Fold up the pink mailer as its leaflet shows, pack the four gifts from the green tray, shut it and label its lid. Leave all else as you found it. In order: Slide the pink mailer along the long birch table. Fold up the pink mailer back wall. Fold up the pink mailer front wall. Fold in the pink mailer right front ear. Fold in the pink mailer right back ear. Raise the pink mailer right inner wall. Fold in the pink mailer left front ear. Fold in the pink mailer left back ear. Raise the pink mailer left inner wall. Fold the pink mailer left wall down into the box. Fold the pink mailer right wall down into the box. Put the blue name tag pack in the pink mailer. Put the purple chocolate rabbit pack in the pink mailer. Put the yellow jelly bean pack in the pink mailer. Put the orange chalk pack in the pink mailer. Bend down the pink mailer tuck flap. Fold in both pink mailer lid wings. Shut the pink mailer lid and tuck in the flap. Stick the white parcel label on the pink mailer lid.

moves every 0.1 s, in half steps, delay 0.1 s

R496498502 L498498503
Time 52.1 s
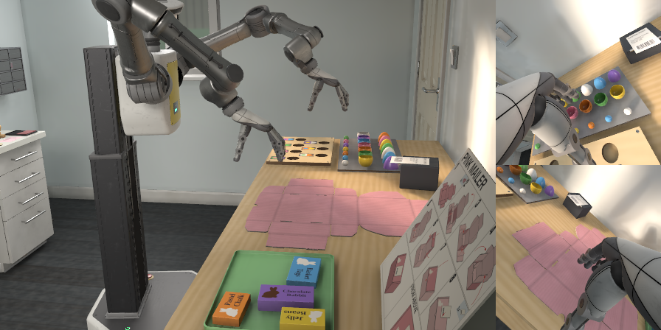C516 R505594595500600500600500499104t509490633i525612635m507613635r489613631e421485573 L570578694500600500400500501104t509510633i525388635m506387635r489387631e513502773

B499497499
B497491497
B494482495
B490472492
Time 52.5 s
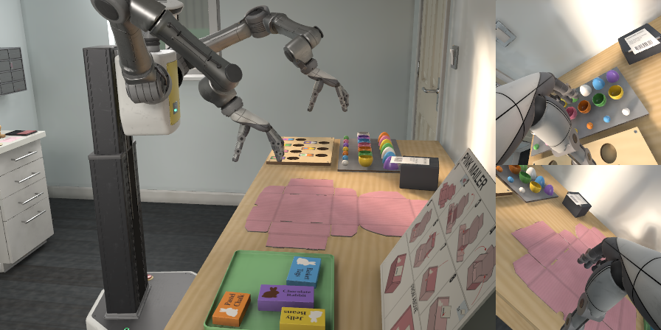C516 R503594591500600500600500498104t509490633i525612635m507613635r489613631e419484569 L570578691500600500400500502104t509510633i525388635m506387635r489387631e512502769

R496500495 B487462489
B484454486
L496498495 B481448484
B479443482
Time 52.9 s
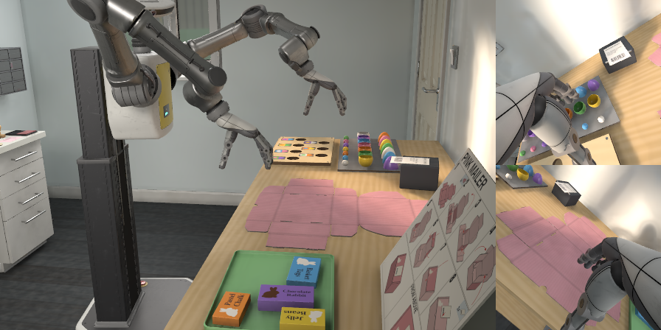C516 R492594569500600500600500494104t509490633i525612635m507613635r489613631e407484551 L562578666500600500400500506104t509510633i525388635m506387635r489387631e508502747

B478438481
B477436481
B476434480
B476434480
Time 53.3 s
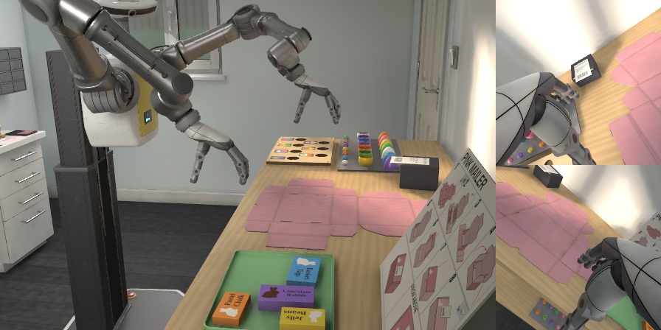C516 R475594539500600500599500489104t509490633i525612635m507613635r489613631e389485525 L549578632500600500401500511104t509510633i525388635m506387635r489387631e500502715

B477436480
B478439481
B480444483
B482449485
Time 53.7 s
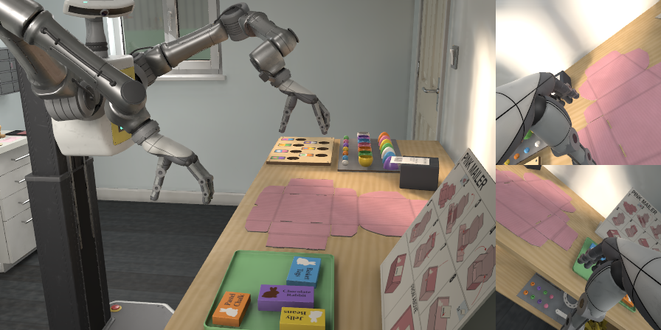C516 R458594513500600500599500484104t509490633i525612635m507613635r489613631e374485507 L537578602500600500401500516104t509510633i525388635m506387635r489387631e493502692

B485456487
B488465489
B491474492
B494483495
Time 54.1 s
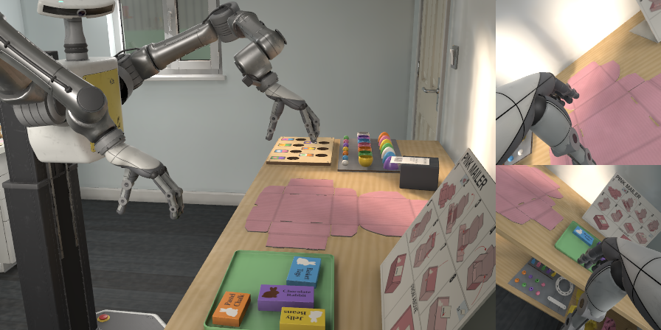C516 R445594494500600501598500480104t509490633i525612635m507613635r489613631e359485490 L527578581500600500402500520104t509510633i525388635m506387635r489387631e485502671

hold
hold
L500498504
hold
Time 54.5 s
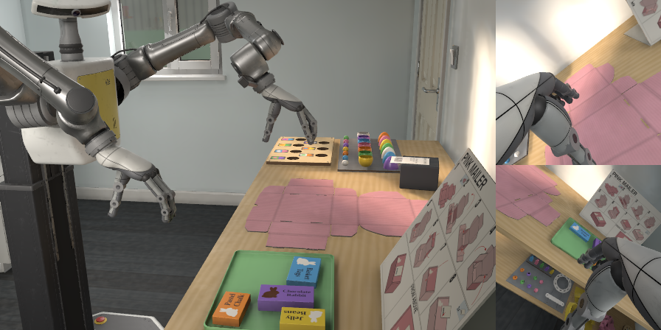C516 R443594492500600500598500480104t509490633i525612635m507613635r489613631e356485486 L526578578500600500402500520104t509510633i525388635m506387635r489387631e484502666

hold
hold
hold
hold
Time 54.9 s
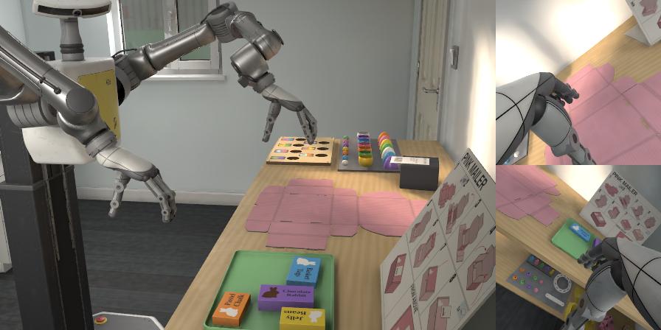C516 R443594492500600500598500480104t509490633i525612635m507613635r489613631e356485486 L525578577500600500402500520104t509510633i525388635m506387635r489387631e483502665

hold
R498494503 L498494503
R497484501e501492494 L497482501e500488496
R497474501e501480494 L497472501e500478496
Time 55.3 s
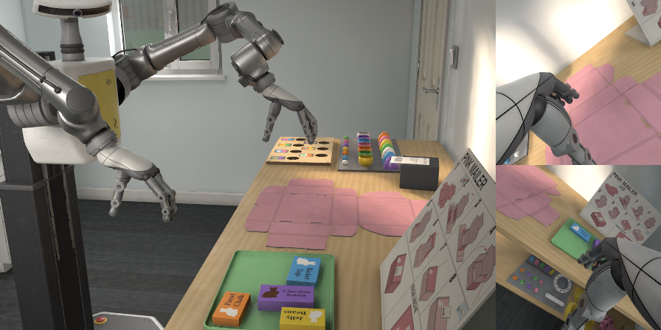C516 R443593492500600500598500480104t509490633i525612635m507613635r489613631e356484486 L525577577500600500402500520104t509510633i525388635m506387635r489387631e483501665

R496474502e502480492 L496474502e502478497
R498486503 L498488503
hold
hold
